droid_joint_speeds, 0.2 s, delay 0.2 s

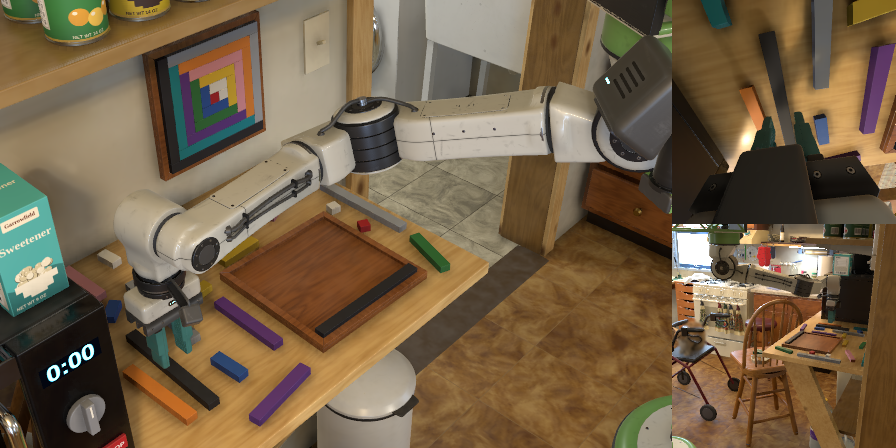R joints 42 76 -87 74 76 -89 96, 957 -121 1046, 0 0 -100, -89 -45 0, 30. Torso joints 572. Base. Camera 1024 779 1921, -27 -76 -60, -94 33 0

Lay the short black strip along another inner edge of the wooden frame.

[0.00, 0.00, 0.00, 0.00, 0.00, 0.00, 0.00, 0.69, 0.000, 0.000, 0.000, 0.00]
